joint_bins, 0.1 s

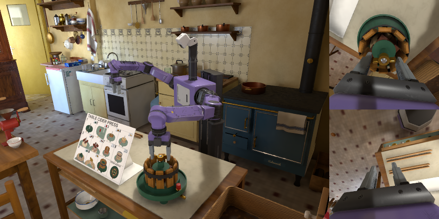R joints 127 52 67 82 -25 -124 44, 541 -329 285, 0 0 -100, -45 89 0, 44. L joints 107 66 81 61 -44 -124 93, 536 559 195, -1 0 -100, -82 57 1, 68. Torso joints 665. Base. Camera 873 1464 794, -35 -87 -35, -92 39 -4

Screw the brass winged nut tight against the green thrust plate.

128 128 128 127 129 127 128 118 126 128 131 127 127 127 130 76 127 128 128 128
